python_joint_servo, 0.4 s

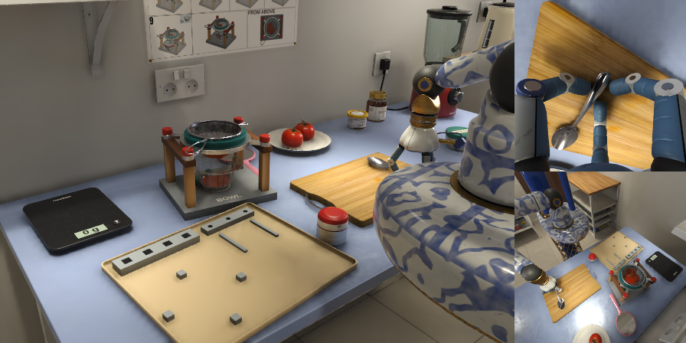R joints 91 82 65 107 -90 64 -72, 376 -301 20, -1 0 -100, 6 100 0, 26, tips 0 -21 132, 18 11 133, -18 10 133. Torso joints 584. Base. Camera -169 693 526, 69 -60 -42, -65 -76 1
arm.servo_j([1.588, 1.434, 1.130, 1.868, -1.564, 1.116, -1.263])
arm.gripper.move(0.026)
arm.move_thumb(0.000, -0.021, 0.132)
arm.move_index(0.018, 0.011, 0.133)
arm.move_middle(-0.018, 0.010, 0.133)
torso.move(0.584)
base.move(0.000, 0.000, 0.000)

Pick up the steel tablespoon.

arm.servo_j([1.587, 1.434, 1.129, 1.867, -1.564, 1.115, -1.263])
arm.gripper.move(0.016)
arm.move_thumb(0.000, -0.016, 0.132)
arm.move_index(0.014, 0.007, 0.133)
arm.move_middle(-0.013, 0.008, 0.133)
